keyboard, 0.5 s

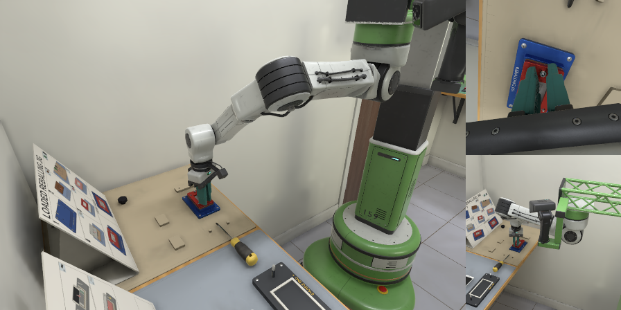R -111 582 785, 0 100 0, -49 0 -87, 15. Base. Camera 630, -1 47 88, 100 3 0

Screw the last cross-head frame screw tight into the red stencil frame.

> q53
